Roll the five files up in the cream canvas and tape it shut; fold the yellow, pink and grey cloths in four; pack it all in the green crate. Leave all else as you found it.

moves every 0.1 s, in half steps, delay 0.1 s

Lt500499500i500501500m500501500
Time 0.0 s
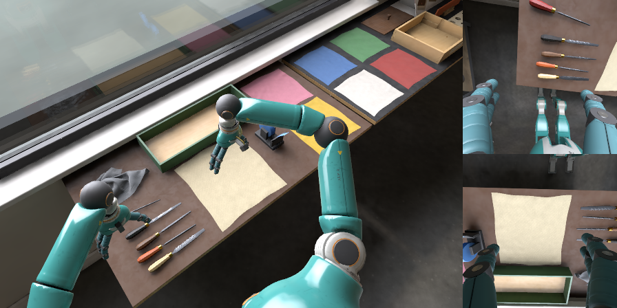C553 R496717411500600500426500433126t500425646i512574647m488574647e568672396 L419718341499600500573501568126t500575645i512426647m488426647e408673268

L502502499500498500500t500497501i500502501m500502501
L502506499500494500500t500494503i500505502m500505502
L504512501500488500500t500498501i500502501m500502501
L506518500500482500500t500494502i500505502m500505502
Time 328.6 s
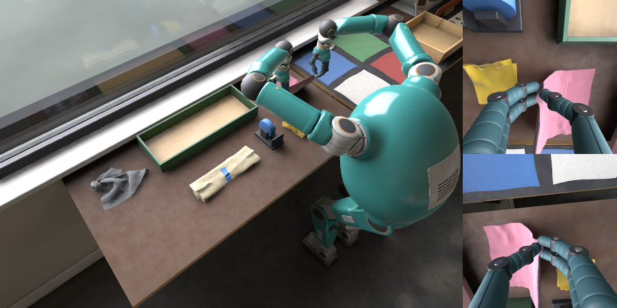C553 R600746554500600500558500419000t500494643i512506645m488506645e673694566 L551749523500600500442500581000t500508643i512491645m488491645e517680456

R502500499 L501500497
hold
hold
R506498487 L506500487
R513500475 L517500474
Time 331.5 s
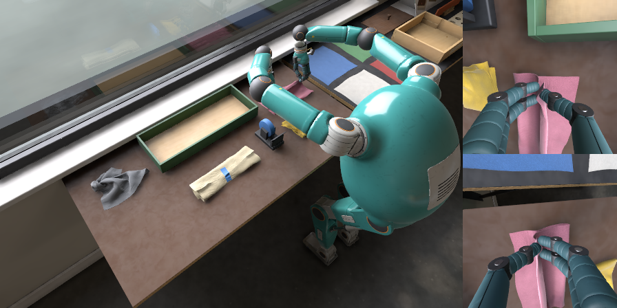C553 R586767570515597479557474422000t500494643i512506645m488506645e648706560 L541767534515597480444526579000t500508643i512491645m488491645e526698472

R496506506 L496506506
R498502501 L499500503500500500500
hold
hold
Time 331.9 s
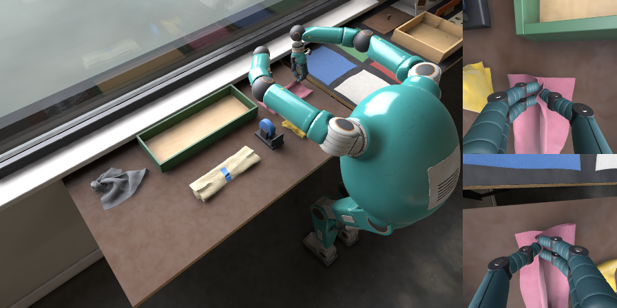C553 R584768572516596478557473422000t500494643i512506645m488506645e645707559 L540769535516596478444527578000t500508643i512491645m488491645e528699474

R496508506499500498500 L492508509497500499500
R490514509497500497500 L484514516495500497500
R488516508494500496500 L484516516495500497500
R490514507 L486512515497500497500
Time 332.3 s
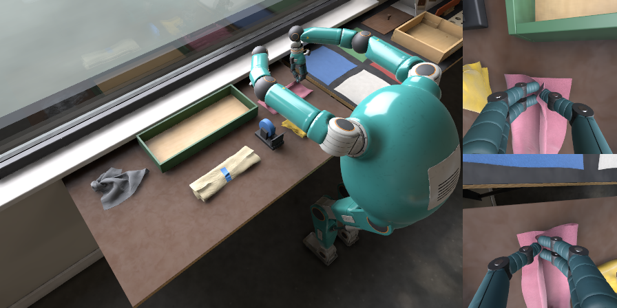C553 R583770573517596476556471423000t500494643i512506645m488506645e641708557 L539770537517596476444529578000t500508643i512491645m488491645e531701477

R492512507497500497500 L489510512497500497500
R494508506497500497500 L492508509495500497500
R495504504497500497500t500504499i500497499m500497499 L494504506
R497502503t500497501i500503500m500503501 L496502506
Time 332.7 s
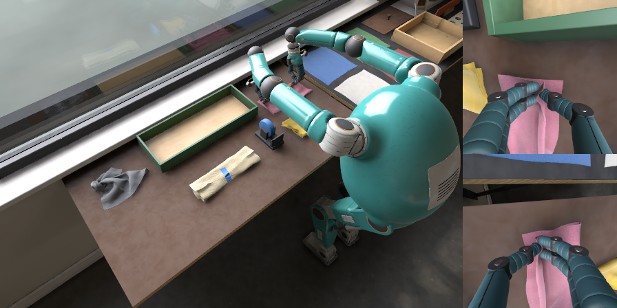C553 R581772574519594473555467424000t500494643i512506645m488506645e634709552 L537773539520594473445533577000t500508643i512491645m488491645e538706482

R497500503t500493502i500507501m500506502 L495498504500500500500t500498499i500502499m500503499
R497498505t500492502i500507501m500507501 L497498503t500505502i500497501m500497501
Rt500491501i500508501m500508501 Lt500509503i500493502m500494502
R497498503t500495500i500504500m500504500 L499498503t500510503i500492502m500493502
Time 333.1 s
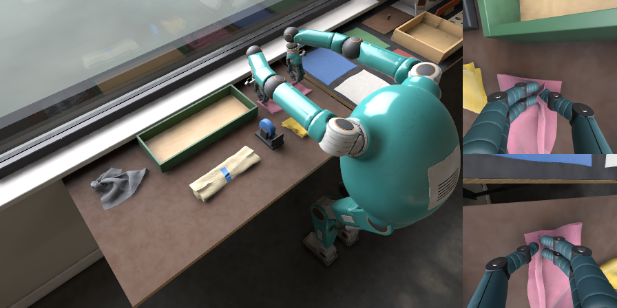C553 R581772575520594472555466424006t500488645i512511646m488511646e631710550 L536773540520594473445534576001t500509643i512491645m488490645e541707484

R497498503503500503500t500494500i500506500m500506500 L497496505503500503500t500508501i500492501m500492501
R496496506506500504500i500504500m500504500 L496496508506500504500t500504500i500496500m500496500
R496496508506500506500t500494500i500506500m500506500 L494496508508500506500t500505500i500495500m500494500
R494494506508500506500t500496500 L494496508508500506500i500497500m500497500
